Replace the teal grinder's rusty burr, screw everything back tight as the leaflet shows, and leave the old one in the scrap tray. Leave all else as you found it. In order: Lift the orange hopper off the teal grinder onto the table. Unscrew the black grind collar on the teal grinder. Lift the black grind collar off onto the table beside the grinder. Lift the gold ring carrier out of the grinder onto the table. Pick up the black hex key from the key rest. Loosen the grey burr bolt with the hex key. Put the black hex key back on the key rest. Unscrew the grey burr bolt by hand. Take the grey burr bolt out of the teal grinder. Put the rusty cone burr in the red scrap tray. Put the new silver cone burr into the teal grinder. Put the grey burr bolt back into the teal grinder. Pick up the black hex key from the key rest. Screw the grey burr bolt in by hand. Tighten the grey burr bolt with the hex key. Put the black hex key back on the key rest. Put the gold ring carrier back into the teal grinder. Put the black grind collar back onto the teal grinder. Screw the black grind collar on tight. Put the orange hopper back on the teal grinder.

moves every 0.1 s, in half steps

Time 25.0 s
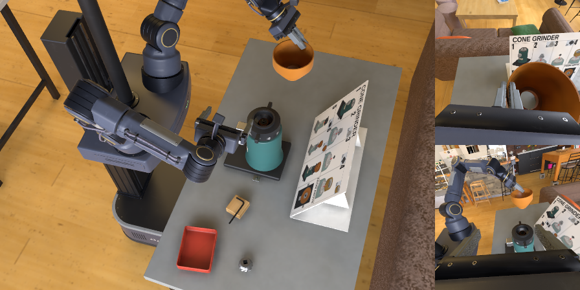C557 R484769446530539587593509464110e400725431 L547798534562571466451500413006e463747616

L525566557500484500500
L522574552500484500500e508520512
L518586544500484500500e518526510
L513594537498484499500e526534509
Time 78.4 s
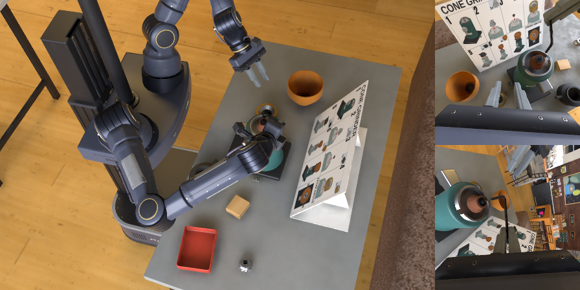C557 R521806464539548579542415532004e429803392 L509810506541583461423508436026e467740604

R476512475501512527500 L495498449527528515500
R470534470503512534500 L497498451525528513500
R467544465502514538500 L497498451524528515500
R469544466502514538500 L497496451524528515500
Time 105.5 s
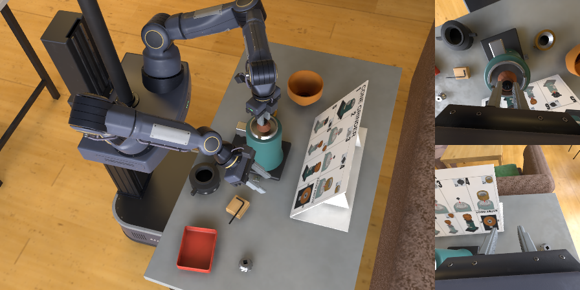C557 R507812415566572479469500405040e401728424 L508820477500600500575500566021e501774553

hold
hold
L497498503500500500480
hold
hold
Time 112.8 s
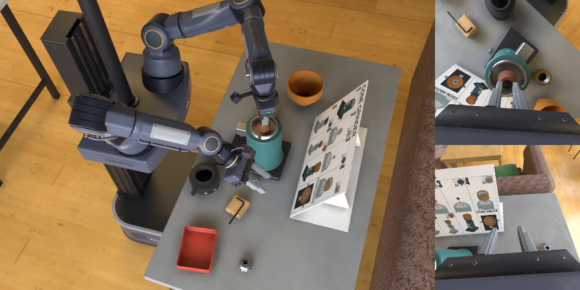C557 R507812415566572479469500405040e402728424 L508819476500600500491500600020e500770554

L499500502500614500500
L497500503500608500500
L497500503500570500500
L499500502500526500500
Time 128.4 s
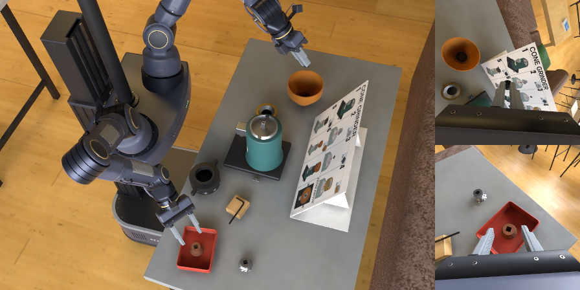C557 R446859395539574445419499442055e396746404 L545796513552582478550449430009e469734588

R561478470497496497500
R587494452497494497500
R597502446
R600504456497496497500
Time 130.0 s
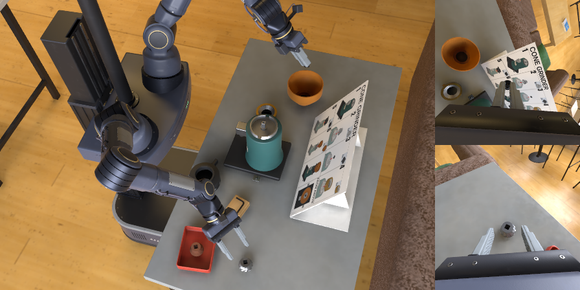C557 R484861382544571445423499437055e414756400 L545796513552582478550449430009e469734588

R518536481501500498500
R516534484
R510530485
R509528486
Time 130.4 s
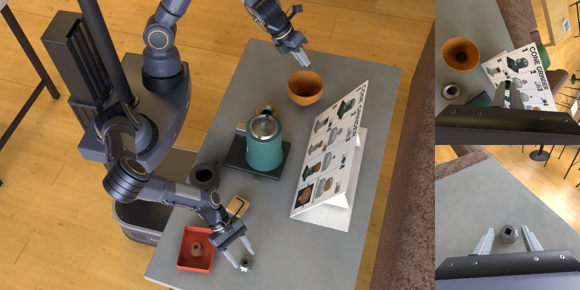C557 R488868378545571446423500437055e417763396 L545796512552582478550449430009e469734588

R506520492
R504510495
hold
hold
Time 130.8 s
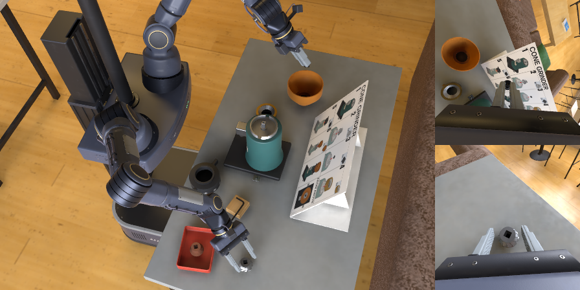C557 R489872376545571446423500437055e418766395 L545796512552582478550449430009e469734588

hold
R499498502500500500460
R499498502500500500460
R499498502500500500460
R499498502500500500460
R499498502500500500465
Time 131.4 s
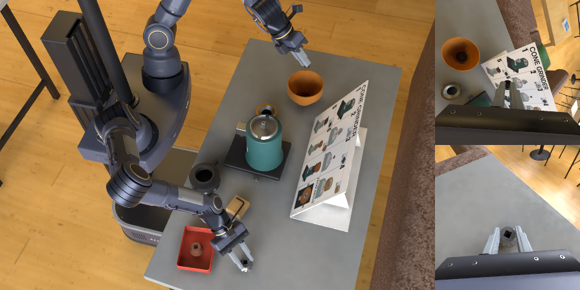C557 R489872376545571446423500437030e418766395 L545796512552582478550449430009e469734588

hold
R499494502
R499484502
R499468502
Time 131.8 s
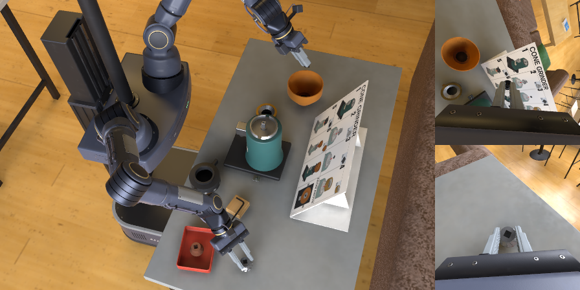C557 R489870376545571446423500437030e418765396 L545796512552582478550449430009e469734588

R499454502
R504444514500498500500
R514438530500492500500
R526434556498482499500
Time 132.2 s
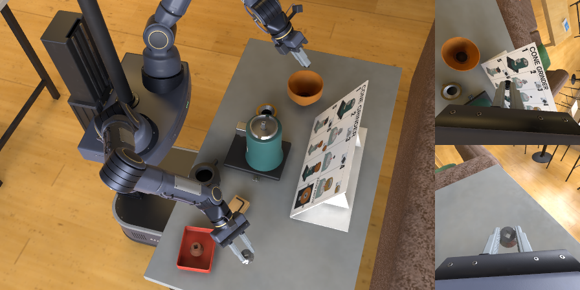C557 R491859380547571447425500434030e416756400 L545796512552582478550449430009e469734588

R538440579500474500500
R547442597500470500500
R549444601500468500500
R544448600500468500500
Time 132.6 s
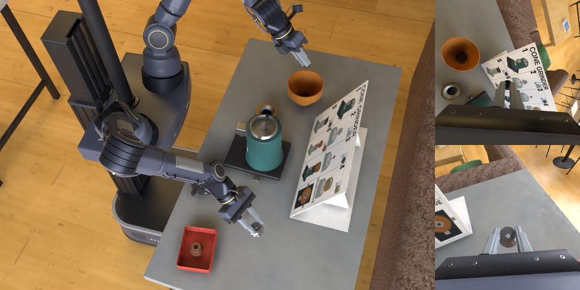C557 R500847399557571458441500419030e418747407 L545796513552582478550449430009e469734588

R542446600500468500500
R536446603500468500500
R530446601500470500500
R527446606500468500500
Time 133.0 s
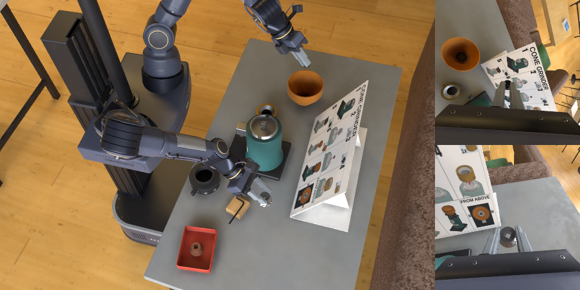C557 R507838417563571470458500409030e419740415 L545796512552582478550449430009e469734588

R521448606500468500500
R514448608501468498500
R507446610501468498500
R503446612500468500500
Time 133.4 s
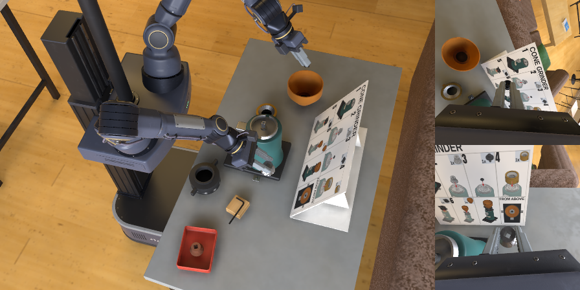C557 R511826442569571487482500402030e418734422 L545796513552582478550449430009e469734588

R499448611500468500500
R494450610500468500500
R492450613500468500500e493486520
R493452611500468500500
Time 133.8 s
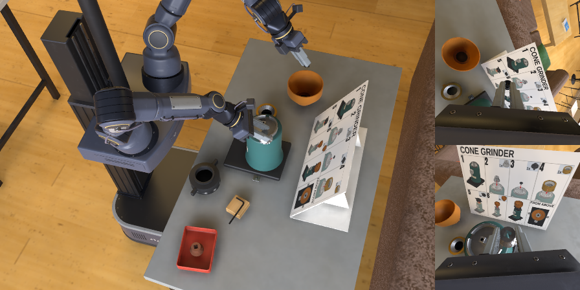C557 R511816465570571503504500400030e416729428 L545796513552582478550449430009e469734588

R495460597501472498500
R496478577501478498500
R496506539
R498518512500496500500
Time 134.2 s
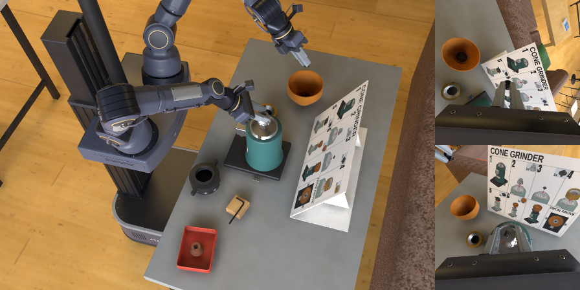C557 R510813477569571511516500401030e418729430 L545796513552582478550449430009e469734588

hold
hold
hold
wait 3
R496500499
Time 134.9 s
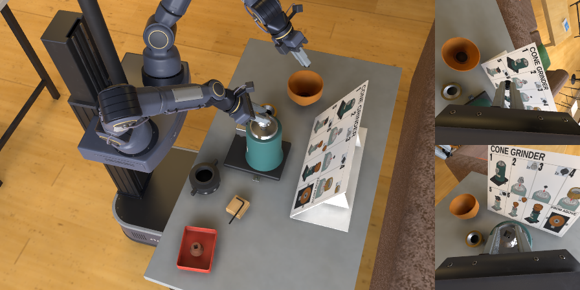C557 R510815477569571512517500401030e419729430 L545796513552582478550449430009e469734588

hold
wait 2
R498498499
R498500499
R498502499
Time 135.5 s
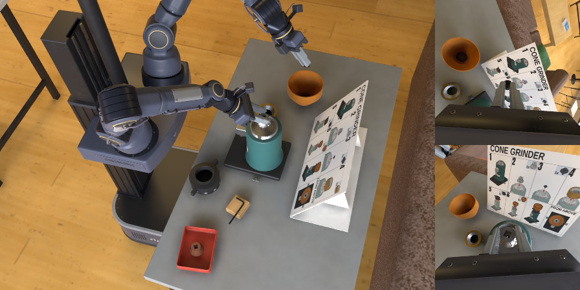C557 R510815477569571512517500401030e419729430 L545796513552582478550449430009e469734588

R498506499
R498508499
R497510500
R497510500
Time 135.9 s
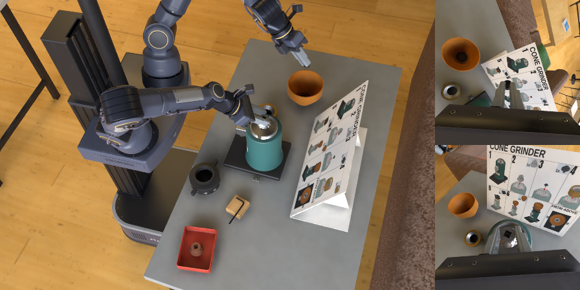C557 R510817477569571512517500401030e420730430 L545796513552582478550449430009e469734588

R498510499
R497510500
R497508500
R498508499
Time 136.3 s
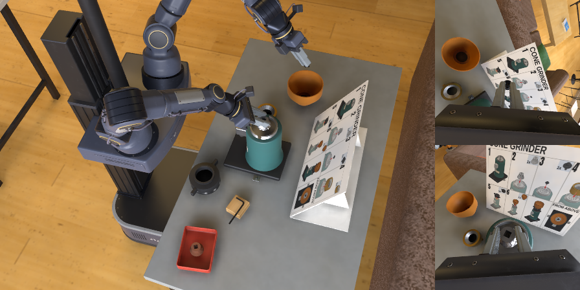C557 R510820477569571512517500401030e422731429 L545796513552582478550449430009e469734588

R498508499
R497510500
R497510500
R499508502
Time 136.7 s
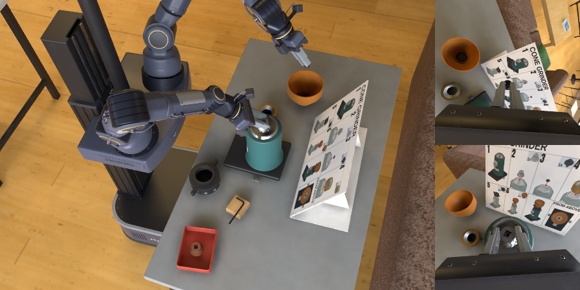C557 R510822477569571512517500401030e423732428 L545796513552582478550449430009e469734588

hold
hold
R497500500500500500518
hold
hold
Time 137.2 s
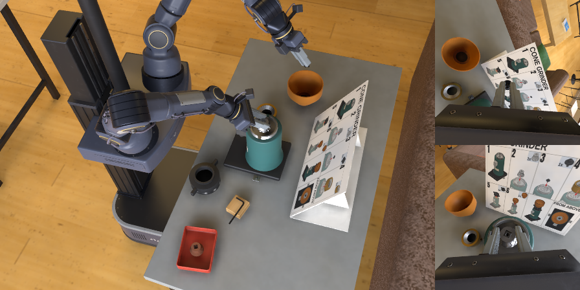C557 R510822477569571512517500401038e424732428 L545796513552582478550449430009e469734588

hold
hold
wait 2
R493490499
R487480497 L496496499
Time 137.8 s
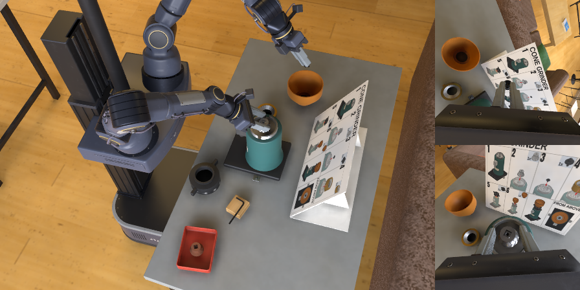C557 R510822477569571512517500401048e423732428 L545796513552582478550449430009e469734588

R477462496 L488486493499496504500
R468450494500500500476 L477474481501490508500
R461446488500498503500 L461460462502484517500
R460458479501494506500 L445454444504476524500
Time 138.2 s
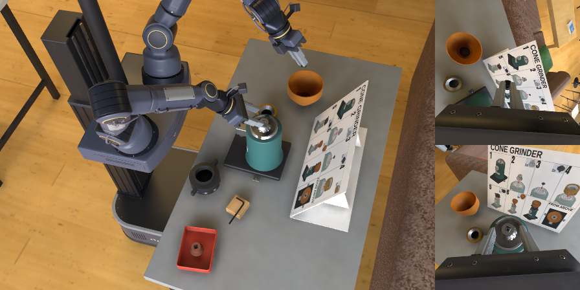C557 R505814476569571512517500401048e411726431 L542793510550584480556451433009e469733585

R466488466500488513500e454502477 L434464432504474527500
R474520453499480520500e482526446 L428482427504474527500
R481544442499474526500 L427500426501472527500
R480554439501472527500 L427512426503472528500
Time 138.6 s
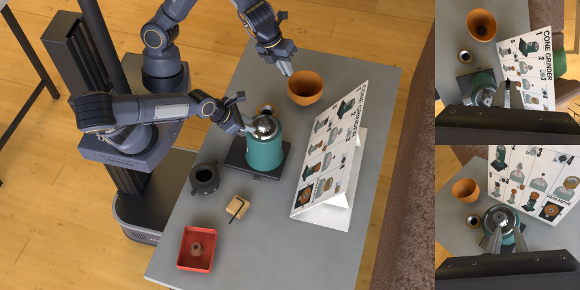C557 R499815466558579520529503404024e405730423 L527787494534594491577467446009e474734571

R479556438501470530500 L431530432503472528500
R479556435501470530500 L436548439501472530500
R479556435500470528500 L449568455501472527500
R477558437500470528500 L455584463501472527500
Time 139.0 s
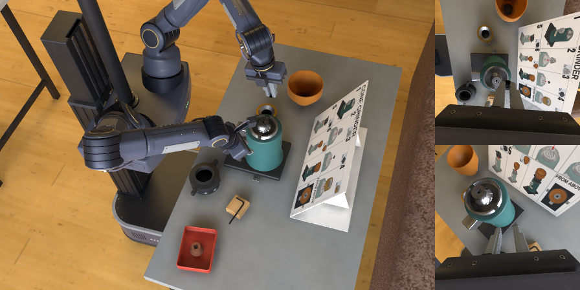C557 R494827453535589530547512412024e408745406 L514797482515599498592485463009e479738557

R477556437500472528500 L465590471502476525500e538544464
R479554435498472530500 L470588477502480523500
R480554434498472530500 L482568487500488513500
R480554434498472530500 L493542496499494504500
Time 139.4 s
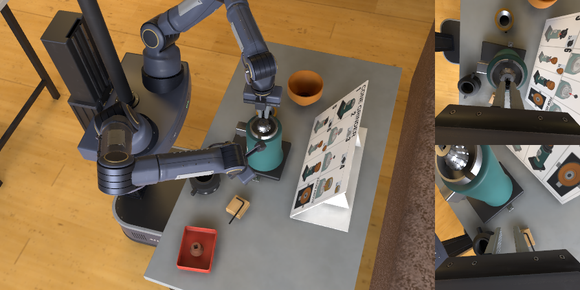C557 R490838439509593535560523423024e414758398 L508814476501600501597500476009e485746551

R478552432498472530500 L497520503
R478552432498470530500
R478552432500470528500
R480552434498472527500
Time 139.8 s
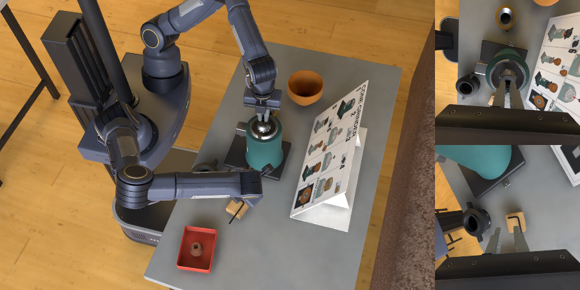C557 R486849425482592535568537437024e423770395 L508817476500600500597500477009e485746551

R480548436498474527500
R484538447499478523500
R488526461499484517500
R492518475498488512500e529516512
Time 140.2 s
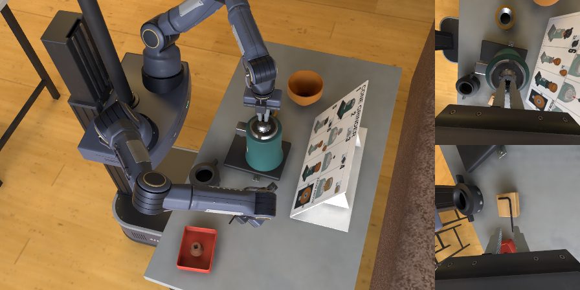C557 R483857414464588532570548448024e431779396 L508817476500600500597500477009e485746551

R496508489
hold
hold
R499498502
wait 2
L499498504
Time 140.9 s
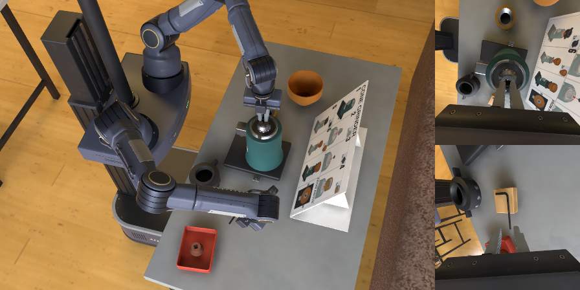C557 R482859412459586529570550450024e433780397 L508817476500600500597500477009e485746551

R499496504
hold
R500498503
hold
hold
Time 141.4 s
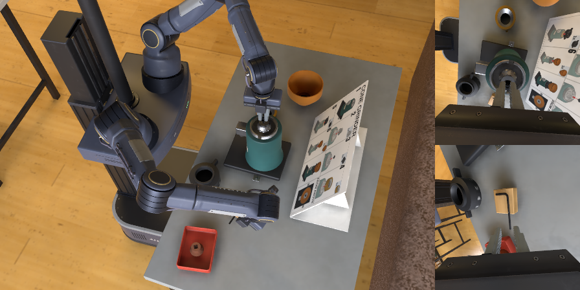C557 R482859412459586529570550450024e433780397 L508817477500600500597500477009e485746551

L500502503
L500504503
L500506503
L497506503
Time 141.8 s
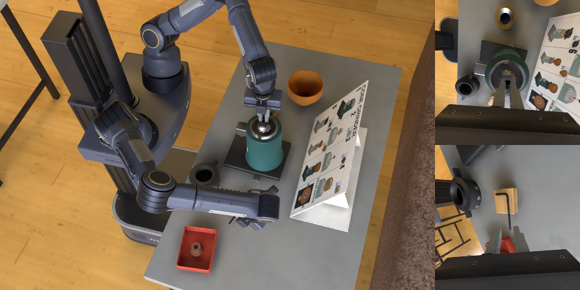C557 R482859412459586529570550450024e433780397 L508818477500600500597500477009e486747551

L497508503
L497508503
L499508502
L500506503
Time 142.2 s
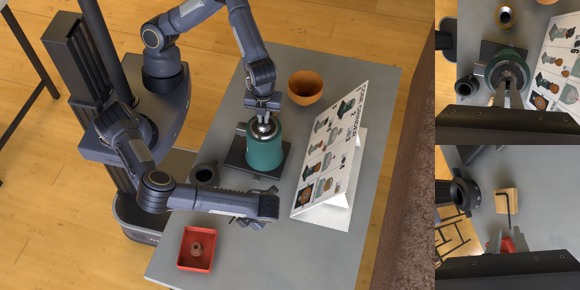C557 R482859412459586529570550450024e433780397 L508819476500600500597500477009e486747551

hold
hold
R493512505 L499502504500544500500
R488526508498498499500 L499502504500588500500
R483538512 L499502504502610501500
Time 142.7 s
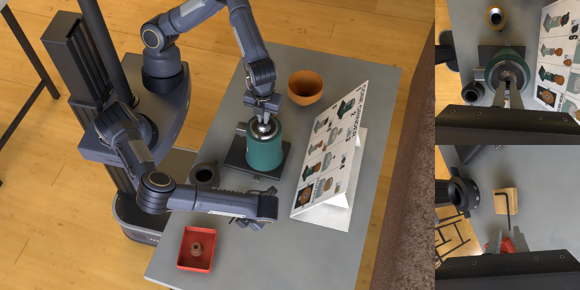C557 R482861412459587529570550450024e433781396 L508819476500600500591500459009e487748551

R481540513 L499502504502612501500
R481538513 L499502504502610501500
R485534511 L499502504500610500500
R489524509 L499502504500612500500
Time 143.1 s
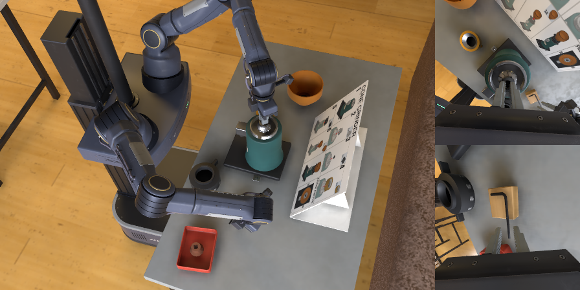C557 R478870414459587529571550450024e432784395 L508820476500600501527500404009e490752552

R492514506500500500476 L499502504502612501500e522532505
L499502504502612501500
L499502504502610501500
L499502504500612500500
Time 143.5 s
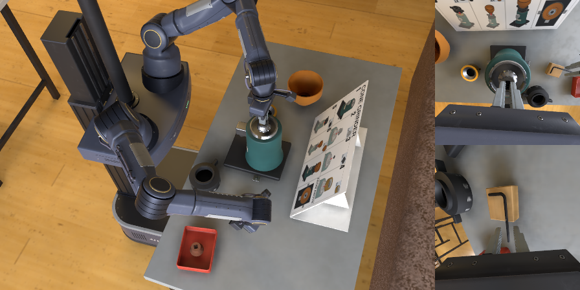C557 R477872415459587529571550450017e432784395 L508820476501600501450501413009e494758553

L499502504500610500500
L500502503502610501500
L500502503502614501500
L500502503502612501500
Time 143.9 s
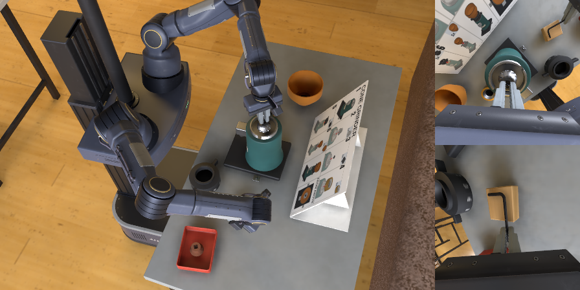C557 R477872415459587529571550450004e432784395 L508820476501600501404501474009e496761554

L500502503500610500500
L500502503500610500500e514530502
L500502503500612500500
R500490503 L500502503502612501500
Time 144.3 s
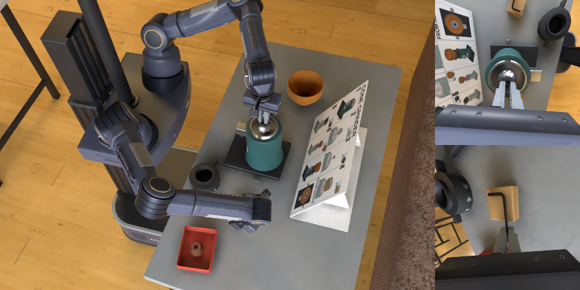C557 R477872415459587529571550450004e432785395 L508820476501600500413501549009e498766554

R499478502 L500502503502614501500
R499460502 L500502503502612501500
R499448502 L500502503500610500500
R499452502 L500502503500612500500
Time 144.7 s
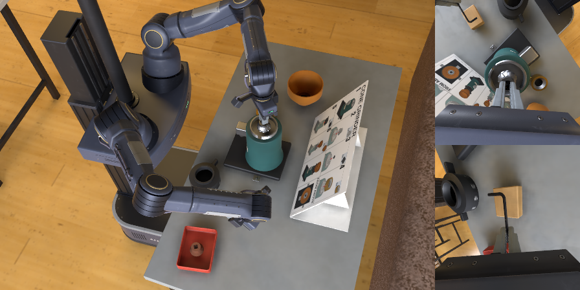C557 R477865415460587529571550450004e430780395 L508820476501600500473500596009e500769554

R499466502 L500502503502612501500e508526499
R497482503 L500502503502614501500
L500502503502612501500
L500500503500612500500
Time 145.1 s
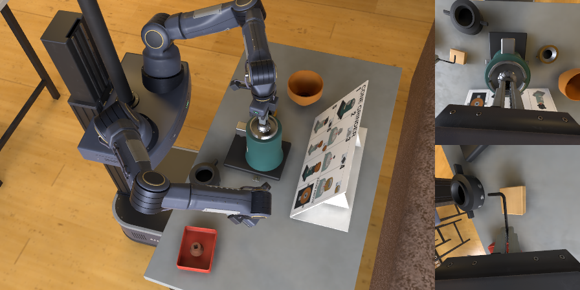C557 R477861415459587529571550450004e429778395 L508820476501600500541500591009e501773554

R499498502 L499500504500604500500
L499500504500568500500
hold
hold
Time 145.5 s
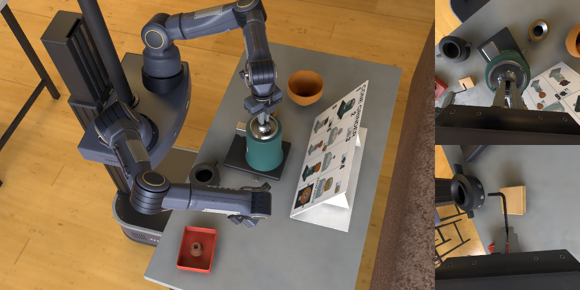C557 R477861415459587529571550450004e429778395 L508820476500600500585500553009e501774554

hold
R502492504501498496500 L500500503500500500512
R505486504502494488500
R507476504504490480500
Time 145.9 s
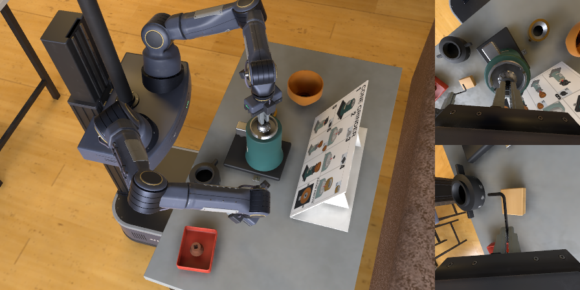C557 R478859415463589528575546453004e428777395 L508820476500600500585500553009e501774554

R509468505507486472500
R510460506508484468500
R510458506510484466500
R512456507511484465500
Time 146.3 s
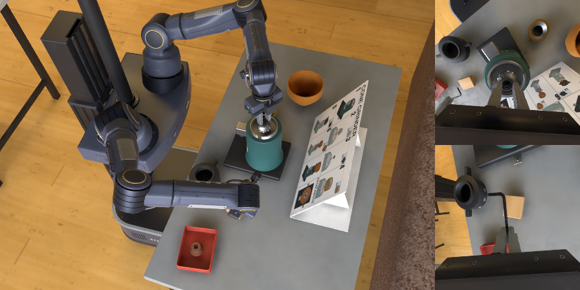C557 R480852416480593531588530464004e419771393 L508820477500600500585500553021e501775554

R512458507511484465500 L497498503500492500500
R512456507510484464500 L497498503500456500500e500502500
R512456507510482464500 L497496503500416500500
R512458507510482466500 L499496502498396499500
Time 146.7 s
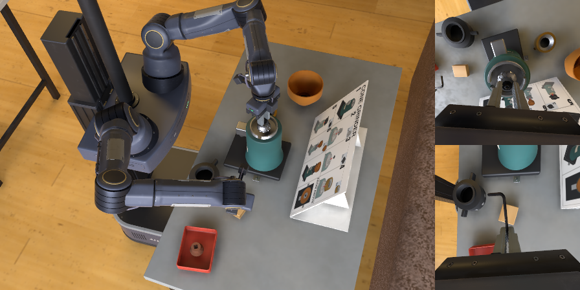C557 R483843417500593536597508477004e408768392 L508820477500600500558500581021e501774554

R512458507508484468500 L499496502498392499500
R512456507507484467500 L499498502498390499500e496488502
R512456507504484464500 L499498504500388500500
R512456507502484463500 L499498504500388500500
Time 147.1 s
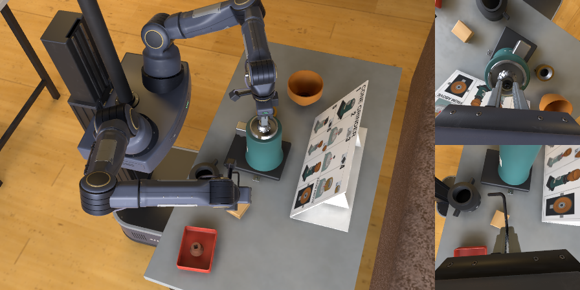C557 R486835418518590540598485488004e399767391 L508819477501600501484499599021e500771554

R512454507501486464500 L499498502498388499500
R510454506498486465500 L499500502498388499500
R512454505497486463500 L497498503498388499500e494486501
R512456507497488463500 L499498504498388499500
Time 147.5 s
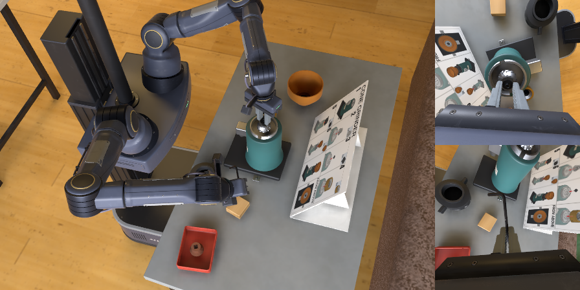C557 R489826419537583542592461498004e390768390 L508819477501600501419500558021e499767554

R512454507494488464500 L497498503498386499500
R512454505491488464500 L499500502498388499500
R512454505491488464500 L499498502498390499500
R512454505492490462500 L500498503500388500500
